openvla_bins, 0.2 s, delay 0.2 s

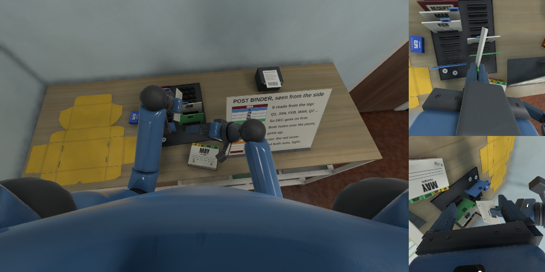R -20 -9 699, -73 2 69, -67 -23 -70, 94. L -117 -109 746, 11 -1 99, 99 10 -11, 7. Base. Head 0 66. Camera 855, 0 -41 -91

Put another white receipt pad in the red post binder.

121 133 138 133 130 126 255 136 170 121 114 178 136 0 128 128 128 128 128
